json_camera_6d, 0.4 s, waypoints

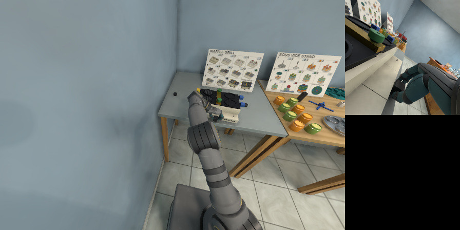R 275 18 727, 29 58 76, 90 10 -43, 23, tips 12 19 105, 20 54 106, 5 55 106. Base. Camera 563, 0 -70 -71
{"arm": {"position": [0.275, 0.018, 0.727], "rotation": [0.327, -0.806, 0.494, 0.899, 0.104, -0.426], "gripper": 0.023, "thumb": [0.012, 0.019, 0.105], "index": [0.020, 0.054, 0.106], "middle": [0.005, 0.055, 0.106]}, "base": [0.000, 0.000, 0.000]}

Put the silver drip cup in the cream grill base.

{"arm": {"position": [0.275, 0.018, 0.727], "rotation": [0.324, -0.808, 0.492, 0.900, 0.103, -0.423], "gripper": 0.046, "thumb": [0.013, 0.007, 0.105], "index": [0.020, 0.070, 0.105], "middle": [0.005, 0.069, 0.106]}, "base": [0.000, 0.000, 0.000]}
